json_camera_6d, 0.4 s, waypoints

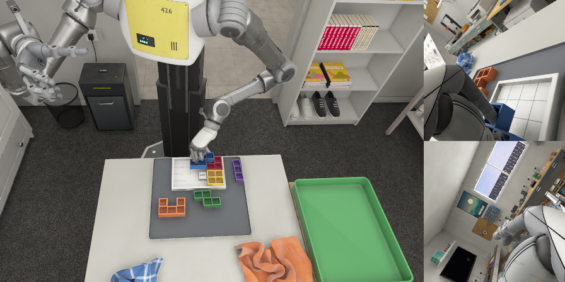R -304 -157 620, 97 13 -21, -23 78 -58, 104, tips 9 -10 133, 25 112 135, 7 113 135, -11 113 131. L -56 77 1232, -3 79 61, 62 -46 63, 2, tips 16 -38 134, 17 -62 135, 7 -49 68, -11 -47 60. Base. Camera 1087, 6 -61 -79
{"right": {"position": [-0.304, -0.157, 0.620], "rotation": [-0.085, -0.608, -0.790, -0.228, 0.783, -0.578], "gripper": 0.104, "thumb": [0.009, -0.010, 0.133], "index": [0.025, 0.112, 0.135], "middle": [0.007, 0.113, 0.135], "ring": [-0.011, 0.113, 0.131]}, "left": {"position": [-0.056, 0.077, 1.232], "rotation": [-0.783, -0.394, 0.480, 0.621, -0.462, 0.633], "gripper": 0.002, "thumb": [0.016, -0.038, 0.134], "index": [0.017, -0.062, 0.135], "middle": [0.007, -0.049, 0.068], "ring": [-0.011, -0.047, 0.060]}, "base": [0.000, 0.000, 0.000]}

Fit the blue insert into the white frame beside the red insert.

{"right": {"position": [-0.304, -0.158, 0.620], "rotation": [-0.087, -0.608, -0.790, -0.228, 0.784, -0.578], "gripper": 0.104, "thumb": [0.009, -0.010, 0.133], "index": [0.025, 0.112, 0.135], "middle": [0.007, 0.113, 0.135], "ring": [-0.011, 0.113, 0.131]}, "left": {"position": [-0.058, 0.090, 1.249], "rotation": [-0.782, -0.393, 0.483, 0.622, -0.465, 0.630], "gripper": 0.000, "thumb": [0.016, -0.052, 0.130], "index": [0.019, -0.048, 0.130], "middle": [0.007, -0.049, 0.068], "ring": [-0.011, -0.047, 0.060]}, "base": [0.000, 0.000, 0.000]}
